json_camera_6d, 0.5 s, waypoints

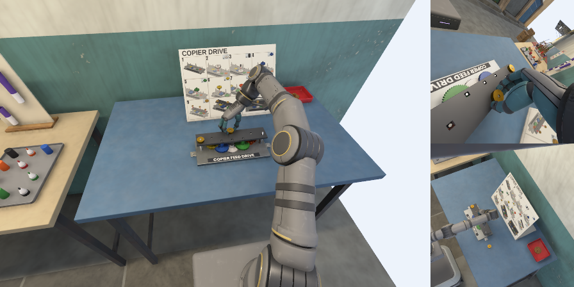R 57 -53 734, 0 69 72, -92 28 -27, 23, tips 12 20 105, 20 56 105, 5 55 106. Base. Head -9 47. Camera 573, 0 -69 -73
{"arm": {"position": [0.057, -0.053, 0.734], "rotation": [0.389, 0.668, -0.635, -0.921, 0.281, -0.269], "gripper": 0.023, "thumb": [0.012, 0.020, 0.105], "index": [0.020, 0.056, 0.105], "middle": [0.005, 0.055, 0.106]}, "base": [0.000, 0.000, 0.000], "head": [-0.161, 0.814]}

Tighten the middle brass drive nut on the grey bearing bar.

{"arm": {"position": [0.057, -0.053, 0.733], "rotation": [-0.549, 0.604, -0.578, -0.836, -0.399, 0.377], "gripper": 0.006, "thumb": [0.014, 0.036, 0.100], "index": [0.019, 0.051, 0.104], "middle": [0.005, 0.049, 0.103]}, "base": [0.000, 0.000, 0.000], "head": [-0.161, 0.814]}
